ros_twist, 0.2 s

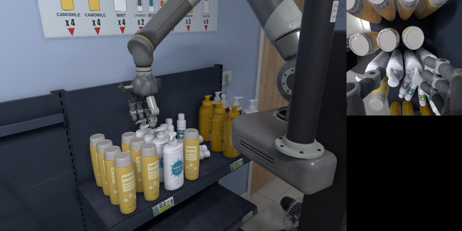R 497 303 275, 5 0 -100, 99 11 5, 75, tips 0 -50 176, 30 48 178, 0 48 178, -30 48 178. Base. Camera -368 568 601, 86 -38 -33, -41 -91 -3

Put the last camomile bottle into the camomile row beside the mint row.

twist: {linear: {x: -0.086, y: -0.256, z: 0.016}, angular: {x: 0.05, y: 0.00, z: 1.40}}
gripper: {position: 0.076}
thumb: {thumb_x: 0.000, thumb_y: 0.000, thumb_z: 0.000}
index: {index_x: 0.000, index_y: 0.000, index_z: 0.000}
middle: {middle_x: 0.000, middle_y: 0.000, middle_z: 0.000}
ring: {ring_x: 0.000, ring_y: 0.000, ring_z: 0.000}
cmd_vel: {linear: {x: 0.000, y: 0.000}, angular: {z: 0.00}}
